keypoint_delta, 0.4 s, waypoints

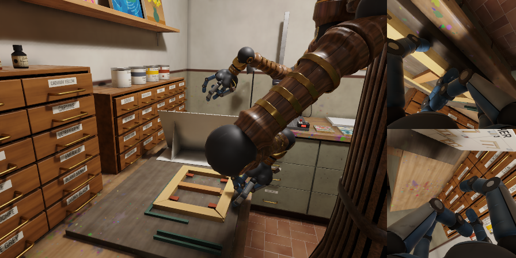R 107 216 1299, -52 79 33, -67 -61 42, 6, tips 0 34 122, 35 0 179, 0 60 179, -35 0 179. L 188 520 837, -48 87 14, 83 50 -25, 0, tips 0 -33 117, 67 1 179, 0 5 157, -67 0 179. Base. Camera 1423, 1 29 96, 100 -2 0

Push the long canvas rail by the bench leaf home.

R500500500503503498497497502t500500500i500500499m500500500r499501500 L488500504t500499504i500500500m500510492r500500500 B500500500
